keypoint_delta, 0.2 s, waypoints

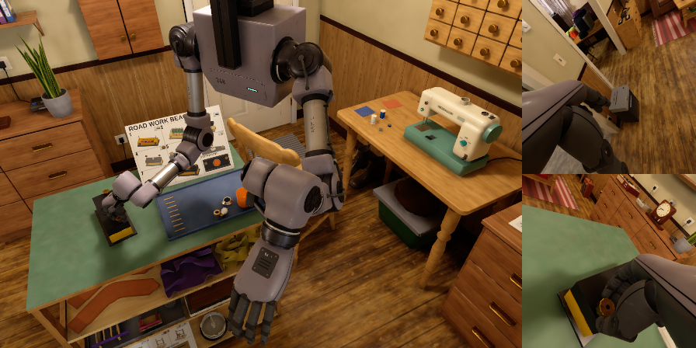R -583 950 892, 1 100 0, -90 1 44, 26, tips 14 26 124, 22 67 125, 5 66 125, -12 43 56, -28 40 50. L -38 580 328, 0 100 0, 57 0 82, 96, tips 15 12 123, 26 -105 124, 5 -106 125, -16 -106 122, -40 -102 103. Base. Camera 1050, -3 65 76, 100 5 0

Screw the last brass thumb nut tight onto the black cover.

R500500500519500521480500478t501493500i501506500m500509499r500499506l501498506 L500500500499500500499500500 B500500500
